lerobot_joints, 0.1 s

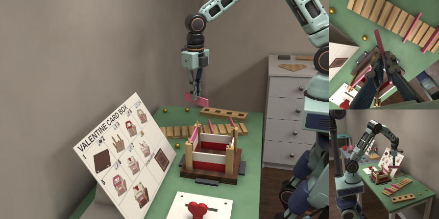R joints 9 29 36 100 -20 57 59, 494 157 1043, 1 0 -100, -40 -92 0, 5. Torso joints 407. Base. Camera 125 1183 1464, 41 -82 -40, -90 -42 -6
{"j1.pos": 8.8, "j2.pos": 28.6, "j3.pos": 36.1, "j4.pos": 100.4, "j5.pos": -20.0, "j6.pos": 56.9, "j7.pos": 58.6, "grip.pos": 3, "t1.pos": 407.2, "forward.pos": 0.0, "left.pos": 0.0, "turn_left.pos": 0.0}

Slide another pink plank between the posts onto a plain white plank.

{"j1.pos": 10.6, "j2.pos": 25.1, "j3.pos": 41.3, "j4.pos": 104.2, "j5.pos": -19.5, "j6.pos": 57.4, "j7.pos": 53.3, "grip.pos": 0, "t1.pos": 406.8, "forward.pos": -0.2, "left.pos": 0.1, "turn_left.pos": 0.0}
